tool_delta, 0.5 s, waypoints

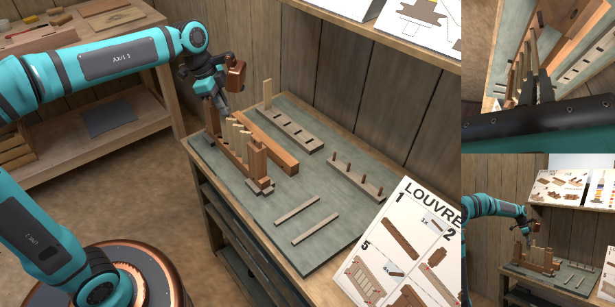R -67 568 765, 33 94 -10, 31 0 95, 7. Base. Camera 771, -6 70 72, 100 9 0

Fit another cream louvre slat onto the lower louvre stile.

R507499519500500500493 B500500500
